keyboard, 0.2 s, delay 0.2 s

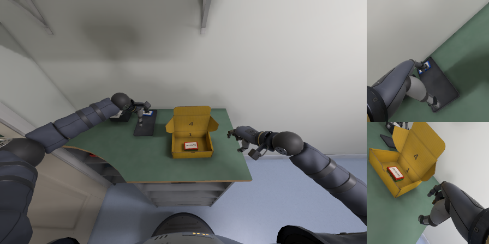R 240 491 321, -8 98 16, -45 -18 88, 40, tips 15 9 124, 15 84 125, 7 43 74, -10 40 66, -21 39 60. L -231 508 506, 0 100 -1, -10 -1 -99, 96, tips 15 9 124, 24 -103 125, 7 -102 125, -10 -40 66, -21 -39 60. Base. Head -2 47. Camera 1462, 0 73 68, 100 0 0

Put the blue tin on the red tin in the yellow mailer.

R> x1 L> a10 f12 w33 e1 x1
